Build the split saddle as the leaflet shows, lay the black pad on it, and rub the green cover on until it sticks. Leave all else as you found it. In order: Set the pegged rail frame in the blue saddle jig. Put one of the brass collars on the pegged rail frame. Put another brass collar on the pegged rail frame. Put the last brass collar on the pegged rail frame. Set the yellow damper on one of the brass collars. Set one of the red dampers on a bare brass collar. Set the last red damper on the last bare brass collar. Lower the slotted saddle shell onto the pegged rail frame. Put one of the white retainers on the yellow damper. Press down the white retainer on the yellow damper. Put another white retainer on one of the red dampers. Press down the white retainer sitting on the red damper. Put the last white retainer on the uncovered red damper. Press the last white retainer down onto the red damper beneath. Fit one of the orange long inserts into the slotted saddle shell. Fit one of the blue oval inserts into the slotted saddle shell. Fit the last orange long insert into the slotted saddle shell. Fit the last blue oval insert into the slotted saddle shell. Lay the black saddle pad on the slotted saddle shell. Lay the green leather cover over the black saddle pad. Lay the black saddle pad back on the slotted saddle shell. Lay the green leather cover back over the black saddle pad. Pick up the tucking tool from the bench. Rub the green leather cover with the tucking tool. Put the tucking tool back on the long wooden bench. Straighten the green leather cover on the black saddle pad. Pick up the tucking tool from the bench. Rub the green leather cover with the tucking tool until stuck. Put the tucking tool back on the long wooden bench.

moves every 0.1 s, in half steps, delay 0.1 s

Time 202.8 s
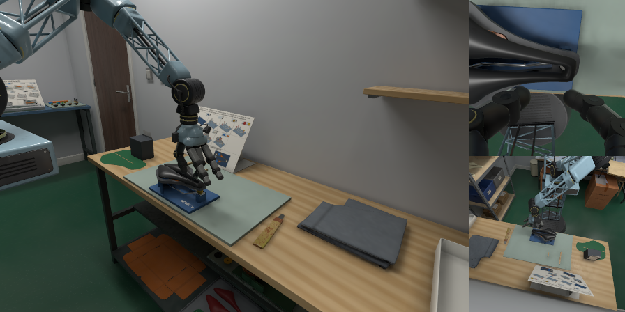C521 R468592442499600501575501434041t500467676i530622659m500531678r470625657e387448470

R533540452e562528499
R516550479e542534508
R505544496e524530511
R501530503e514520509
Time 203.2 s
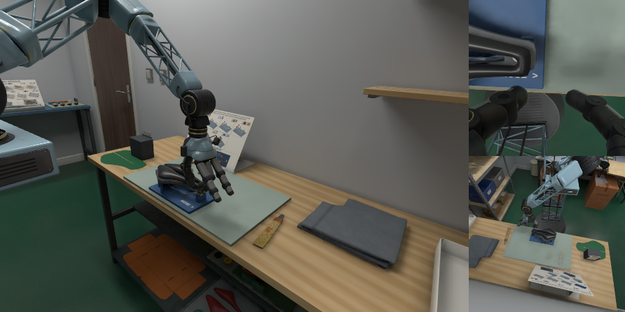C521 R474601433499600500575501434043t500466676i530622659m500532678r470625657e398454471

R504516505e506512506
R506506509e502508504
R508500510e499504502
R506498509e499502502
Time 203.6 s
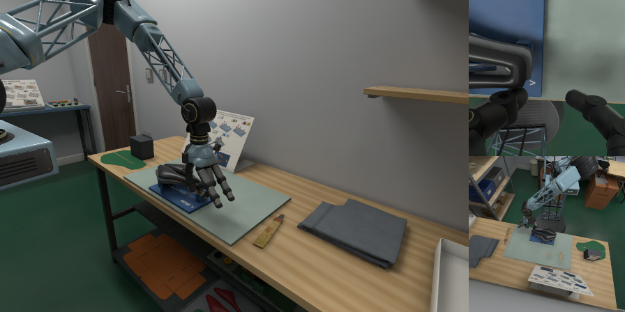C521 R475604435499600500575501434043t500466676i530622659m500532678r470625657e399456472

Re500502500
hold
hold
hold
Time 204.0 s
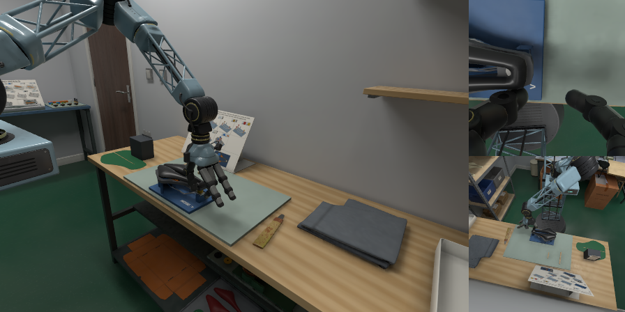C521 R475604435499600500575501434043t500466676i530622659m500532678r470625657e398456472

R496494495
R493484493
R493464493
R489448498e470466488
R474444519e445464493
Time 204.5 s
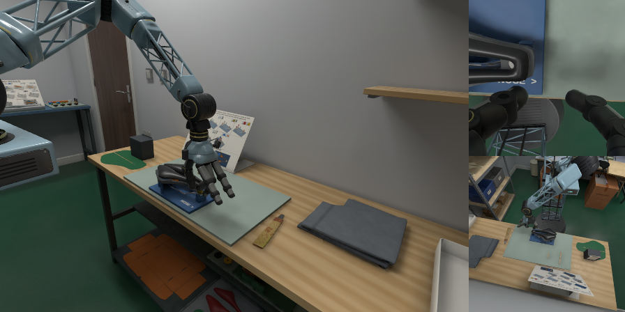C521 R474598434500600500575501434043t500466676i530622659m500532678r470625657e395451469

R456448543e426466498
R442458565e412470501
R434470574e408480503
R429480578e408486503
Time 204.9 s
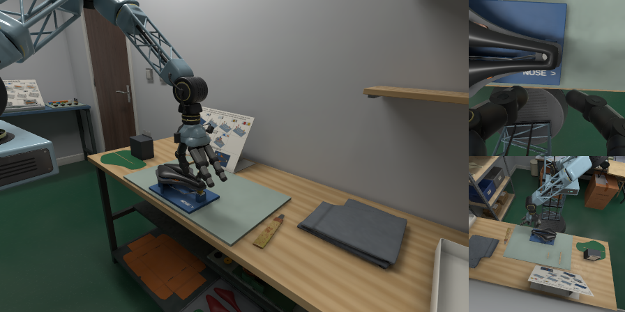C521 R464588445500600501575500434043t500466676i530622659m500532678r470625657e376444469

R427486577e411492503
R427490577e415496500
R428494580e418498498
R428496580e421502497
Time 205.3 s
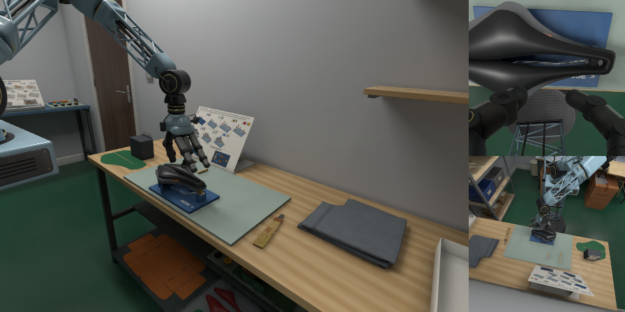C521 R449585462500600500575500434043t500466676i530622659m500532678r470625657e357443470

R428498580e424504497
R428500580e428506497
R428502580502502501500e432510495
R429506578e436514497
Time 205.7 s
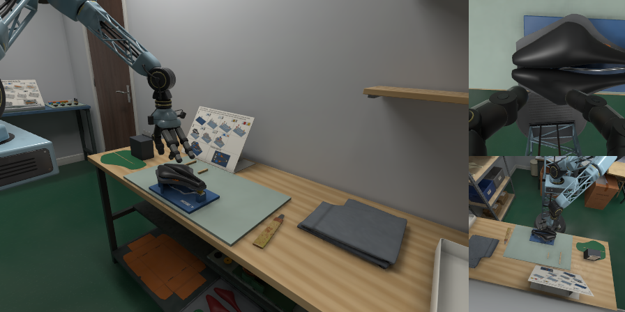C521 R433584479500600500575500434043t500466676i530622659m500532678r470625657e340444469

R427508577e438516496
R428510580e443518497
R429512578500500500500e446522499
R429516578e450526501
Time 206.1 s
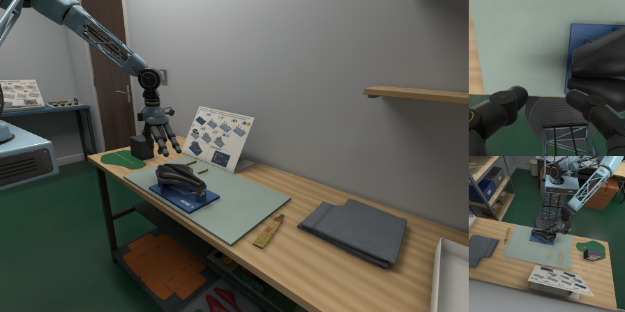C521 R417586496500600500574501433043t500466676i530622659m500532678r470625657e327449469

R429518578e454528502
R430524576e457532504
R430526576e461534506
R431534575e464540508
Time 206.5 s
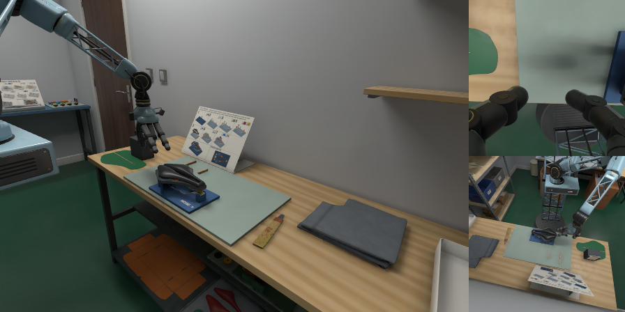C521 R402591513500600500574500433043t500466676i530622659m500532678r470625657e317456470

R435540572e469544511
R437550569e473548513
R442556565e478554517
R450568553e484558521
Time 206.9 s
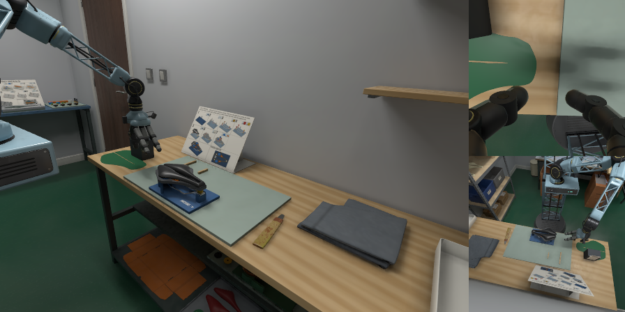C521 R388600529500600500574500433043t500466676i530622659m500532678r470625657e310467473

R462576542e491558522
R477570525e499550521
R493554512
R501530503
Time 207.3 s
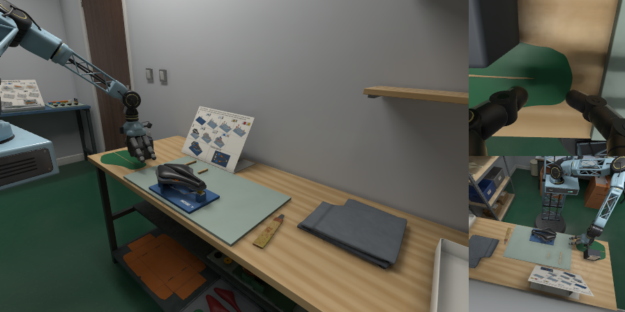C521 R380615537500600500574500433043t500466676i530622659m500532678r470625657e309479477

R503508499502502501500
R499500497
hold
R500502500
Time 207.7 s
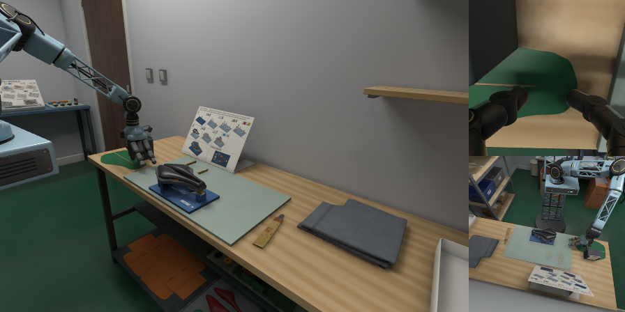C521 R380618537499600500574501432043t500466676i530622659m500532678r470625657e310479477

R498512499502500501500
R498524496503502502500
R499528497
R501522498
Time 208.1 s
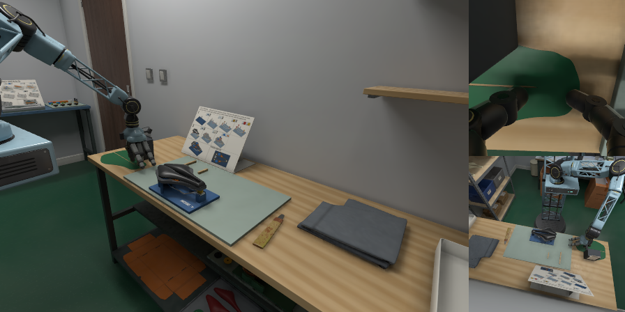C521 R380621537498600502573503432043t500466676i530622659m500532678r470625657e311480478

R500512500
hold
Rm500501501
hold
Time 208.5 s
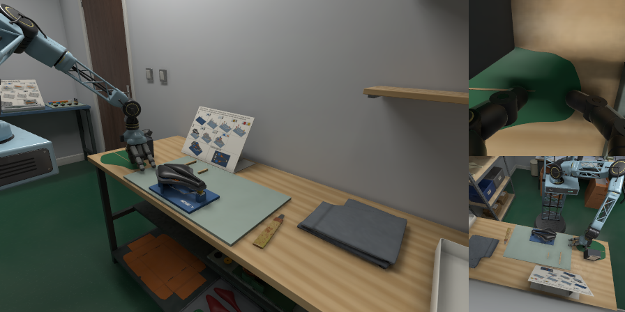C521 R380622537499600502573502432043t500466676i530622659m500532677r470625657e311481478

Rt500502500i500502498m500500501
Rt500506500m500496501
R500510500t500509500m500493501
Rt500506500m500498501
Rt500506500m500503501
Rt500506499
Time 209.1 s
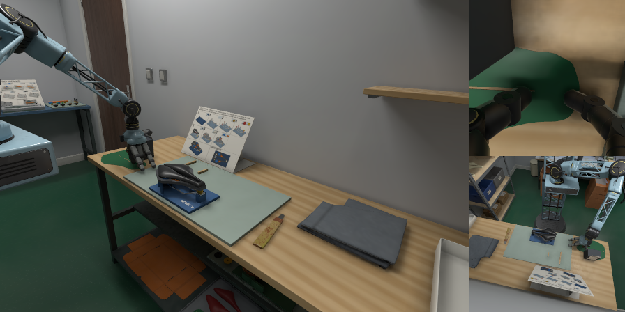C521 R380622537499600502573502432036t500471676i530621660m500530678r470625657e311481478

Rt500505498m500494499r500499501
Rt500509497i500499501m500486497r500495504
Rt500511496i500495504m500481495r500492507
Ri500492506r500493506
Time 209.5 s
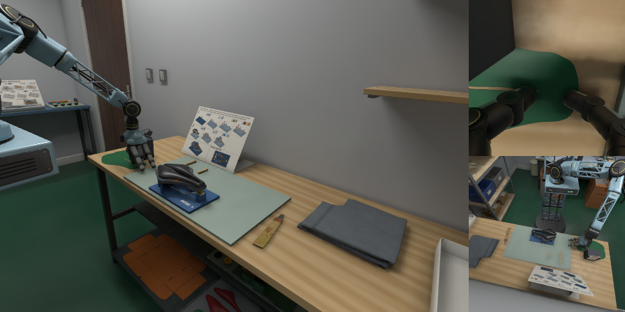C521 R380623537498600502573503432024t500476675i530620661m500523676r470622660e311481479

R502508497t500510498i500491506m500490498r500492506
R502508497t500508498i500492506r500491506
Rt500507499i500492505m500495500r500492506
R498508499501500503500i500492505m500497500r500492505
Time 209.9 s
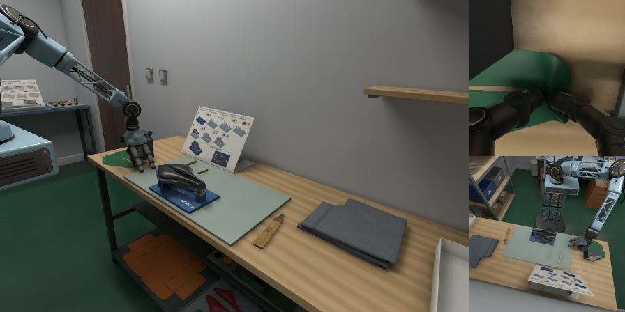C521 R380623537499600502573502432002t500486672i530615665m500510673r470615665e311481479

Rt500501501i500492505m500501501r500492505
Rt500500502i500492505m500503502r500492505
Rt500499502i500492505m500504502r500492505
Rt500498502i500492505m500505502r500492505
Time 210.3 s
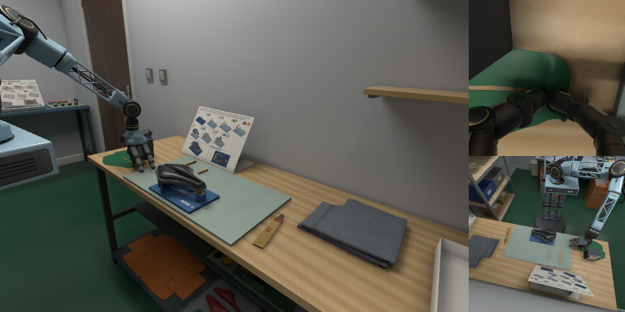C521 R380623537499600501573501432001t500487673i530613666m500512675r470613667e311481479

Rm500504502r500495503
Rt500497502i500497502m500503502r500497502
Rt500501501i500499500m500498500r500499500
Rt500504499i500496502m500492497r500496502
Rt500507498i500492505m500487495r500492505
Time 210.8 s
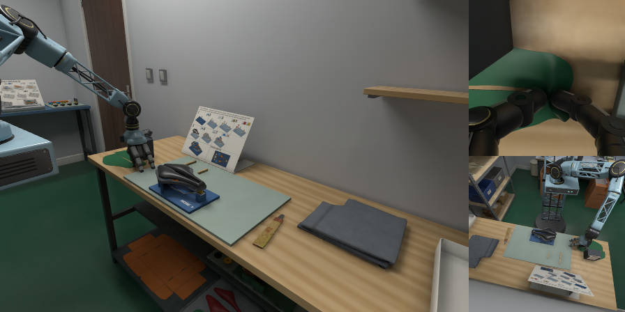C521 R380623537499600501573502432003t500488674i530612666m500514676r470612666e311481479

R500508500t500507498i500492505r500492505
Rr500492505
Ri500492505m500490496r500492505
Rt500507498i500492505m500489496r500492505
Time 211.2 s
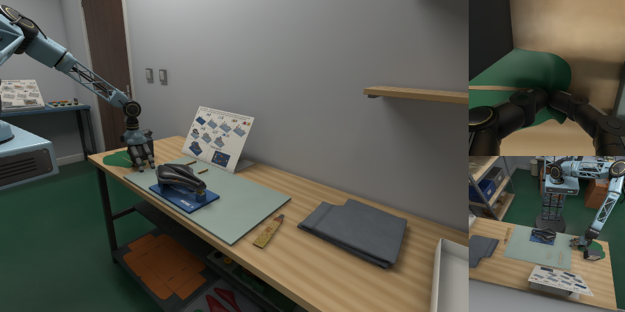C521 R380623537499600501573501432000t500489674i530611667m500511675r470611667e311481479

R498508499i500492505r500492505
Ri500492505r500492505
R497508501t500508497i500492505m500488495r500492505
Ri500492505r500492505
R497506501i500492505r500492505
hold
Ri500492505r500492505
R497504501i500492505r500492505e506498502
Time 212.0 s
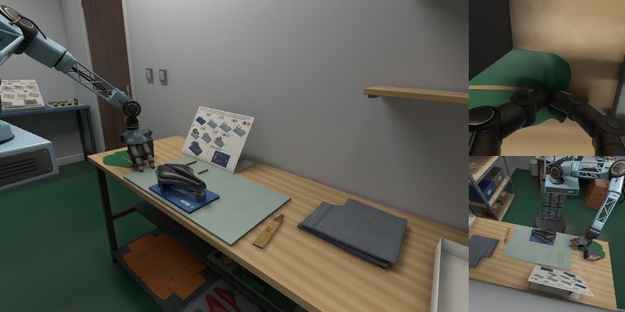C521 R380623537500600500573500432000t500489674i530609669m500511676r470608669e310481478

R497502501
R497498501i500492505r500492505
R498494499i500492505
R503490492i500492504
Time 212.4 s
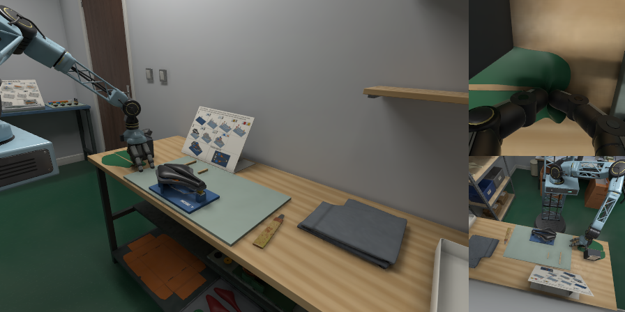C521 R380622536499600501573501432000t500490674i530605672m500511676r470604672e310481478

R505490484i500495503r500496502
R508490477i500496502
R510490473i500496502r500498500
R508492479i500498501r500498501
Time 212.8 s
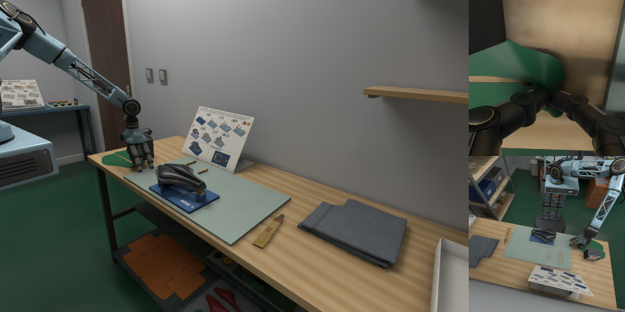C521 R382619532498600502573503432000t500489674i530598675m500511676r470600674e311477477

Ri500498501r500497501
Rt500508497m500490496r500496502
hold
Rt500496502i500522486m500505503r500521487
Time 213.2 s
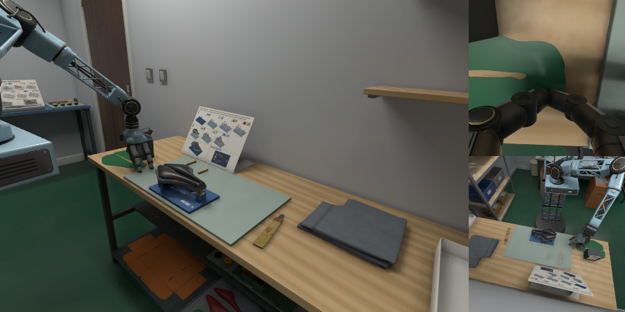C521 R382619531498600502573503432000t500491674i530597676m500509675r470596676e312476477

R494488506502500497500t500490502m500508503
R482468517507500493500t500487501i500518488m500511502e466486479
R461462535514502485500t500486501i500512490m500512501r500513490e438488463
R441474555519502477500t500487500m500512500e413506454
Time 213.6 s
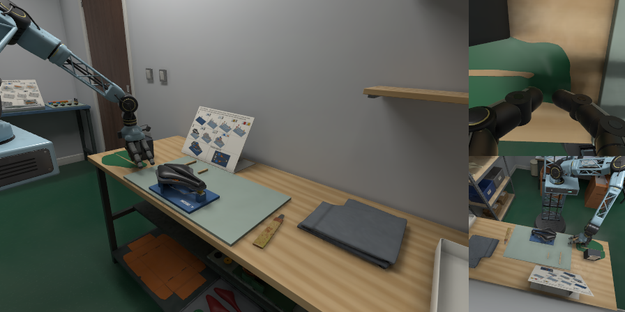C521 R378614535503600507573503431017t500479676i530620661m500520678r470619662e305473473

R429492567524502473500t500487500m500512500e402524450
R426502569525502471500t500487500m500511500e400542448
R437512557523502475500t500488500m500511500e412554456
R451520547517502480500t500488500m500511500
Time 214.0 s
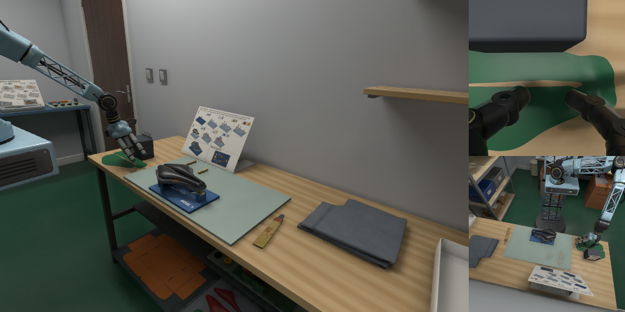C521 R364613549522595523572500430046t500465676i530625657m500534678r470624657e285481463

R470520528512502489500t500488500m500512500
R488510511506500494500t500488500m500512500
Rt500488500m500512500
Rt500488500m500512500
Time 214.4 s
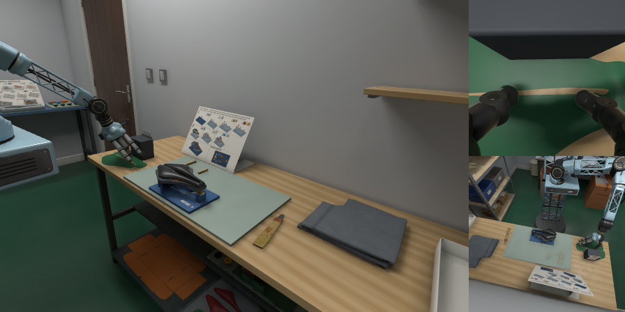C521 R361616553527592527572500430073t500451676i530625657m500548678r470624657e280487460

Rt500487500m500511500
Rt500487500m500511500
Rt500487500m500511500
Rt500488500m500512500
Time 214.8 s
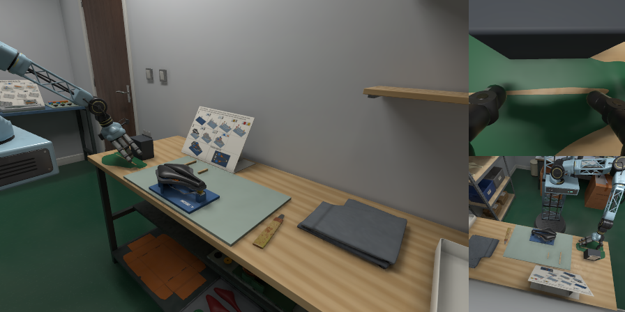C521 R360616553527592528572500430102t500437676i530625657m500562678r470624657e280486460

Rt500487500m500512500
R500500500t500488500m500511500
Rt500488500m500511500
Rt500488500m500511500
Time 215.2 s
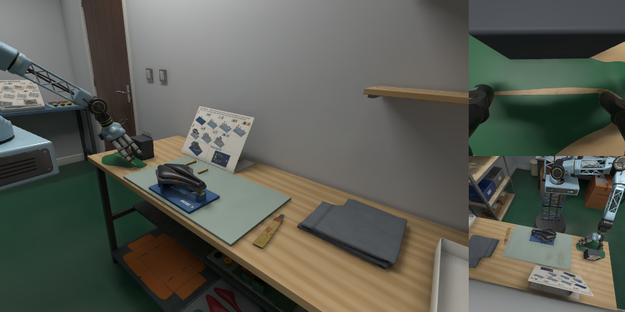C521 R360616553527592528572500430131t500422677i530625657m500576678r470624657e280486460

Rt500487499m500511499
Rt500489499m500510499
Rm500507500
R504508517
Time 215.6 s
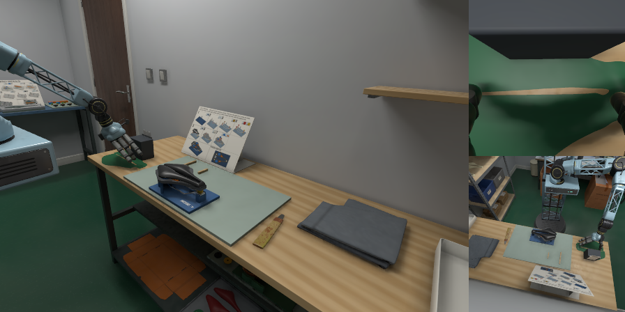C521 R360616553527592528572500430152t500409676i530625657m500590677r470624657e280486460

R510520537
R510528540
R506526528
R502524511e504526509
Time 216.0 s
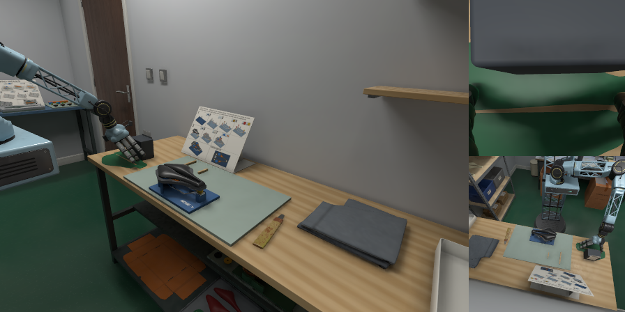C521 R362621560527592527571499430152t500408675i530625656m500591678r470624657e283493465

R501522506
R502516501
hold
R501510498t500500501
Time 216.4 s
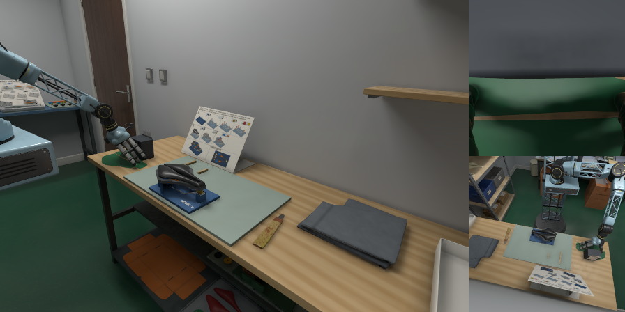C521 R362623561527592528572500430152t500407675i530625656m500592678r470624657e284495466

Rm500498501
hold
hold
R499510497m500498501
R497510493t500501501m500497501
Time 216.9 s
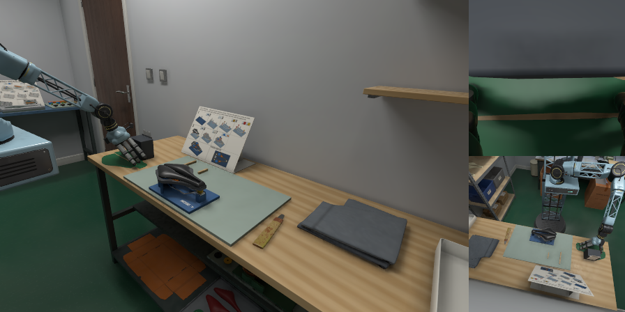C521 R362623561527592528572500430152t500407676i530625656m500592678r470624657e284495466

R492510490
R488510485t500502500
R486510484t500503500
R486510484
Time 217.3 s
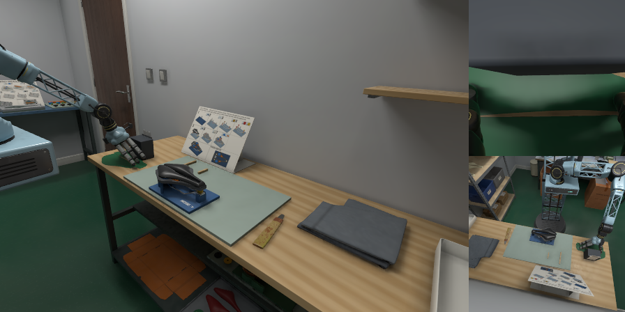C521 R361623559527592528571500430152t500406676i530625656m500591678r470624657e282494464

R486510484
R486510484
R488510485t500502501
hold
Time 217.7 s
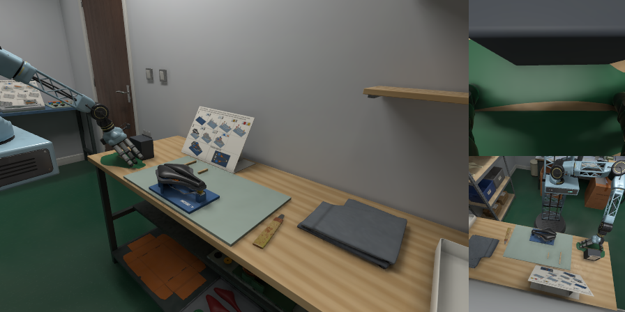C521 R359623557528592529572500430152t500408675i530625656m500590678r470624657e281493463

hold
Rt500501501
R496508495
R495492492
R495468490e493480489
